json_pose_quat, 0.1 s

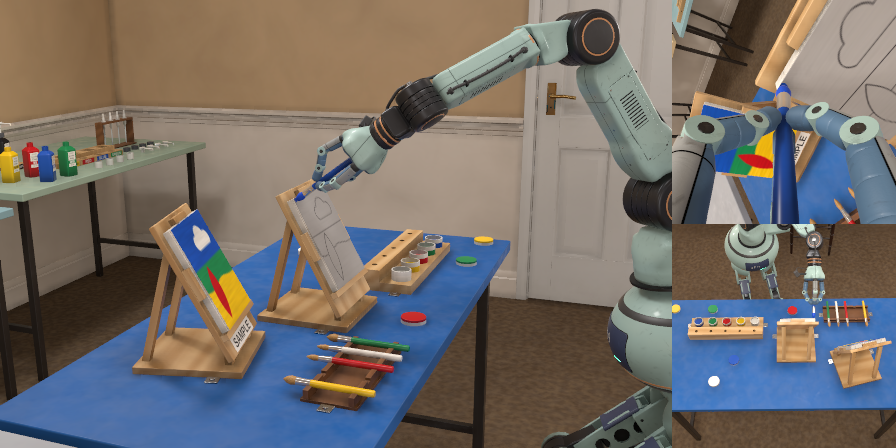R 641 137 301, 76 -21 -61, -59 15 -79, 6, tips 0 -11 145, 10 5 145, -9 5 145. Base. Camera 427 1634 608, 12 -96 -25, -99 -12 -1
{"arm": {"position": [0.641, 0.137, 0.301], "rotation": [0.265, -0.547, 0.710, -0.354], "gripper": 0.006, "thumb": [0.000, -0.011, 0.145], "index": [0.010, 0.005, 0.145], "middle": [-0.009, 0.005, 0.145]}, "base": [0.000, 0.000, 0.000]}

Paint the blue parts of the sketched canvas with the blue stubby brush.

{"arm": {"position": [0.640, 0.132, 0.301], "rotation": [0.266, -0.548, 0.710, -0.354], "gripper": 0.011, "thumb": [0.000, 0.008, 0.133], "index": [-0.014, -0.009, 0.126], "middle": [0.014, -0.008, 0.126]}}
